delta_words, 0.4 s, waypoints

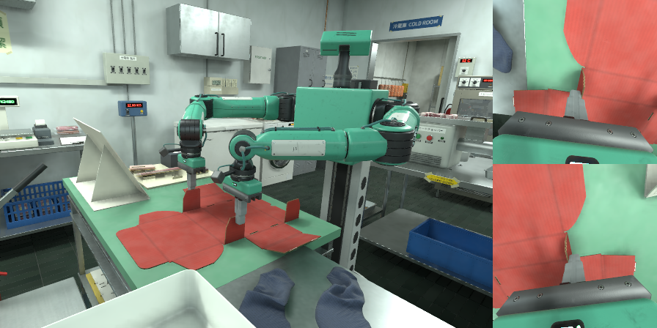R -174 358 951, 1 100 -2, -62 2 78, 0. L -3 356 738, -1 100 2, -63 -2 77, 0. Base. Camera 427, 1 26 97, 100 -4 0

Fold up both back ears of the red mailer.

R right 36 down 38 near 44 tipnear 4 tipright 3 L left 35 down 38 away 44 tipaway 3 tipleft 3 open 1 B500500500
